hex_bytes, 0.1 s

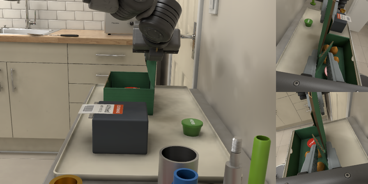R 45 135 847, -1 50 86, 100 0 1, 19. L 44 136 988, 0 50 -87, -100 -1 0, 20. Base. Camera 1147, 1 27 96, 100 -3 0

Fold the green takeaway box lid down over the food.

800800800800800800DEC800800800800800800DC2800800800
